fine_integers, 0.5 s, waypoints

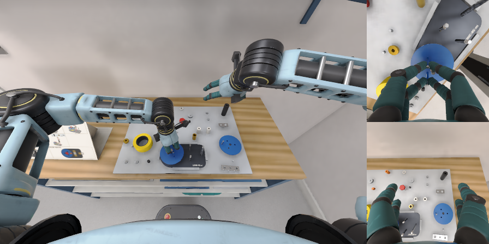R 501 -151 279, 60 0 -80, 0 -100 0, 112, tips 19 -66 131, 19 66 131, -19 66 131, -19 -66 131. L 378 59 87, 0 -1 -100, -87 -50 0, 0, tips 19 8 130, 19 -8 131, -19 -9 131, -19 7 131. Base. Head 0 52. Camera 130 0 575, 62 0 -78, 0 -100 0
50088,-15102,27870,29775,-40,10004,11170,1858,-6597,13111,1857,6594,13112,-1857,6583,13116,-1857,-6580,13117,37817,5898,8746,27104,-15723,104,0,1876,775,13029,1857,-789,13127,-1857,-854,13055,-1857,724,13084,0,0,0,14,8989

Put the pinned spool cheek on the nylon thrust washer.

50097,-15117,27864,29770,-38,10000,11170,1858,-6583,13117,1857,6567,13123,-1857,6567,13123,-1857,-6567,13123,37730,5924,7412,27104,-15723,102,0,1842,-659,12275,1857,1612,11731,-1957,1439,11758,-1857,-1522,11803,-3,14,0,9,8989
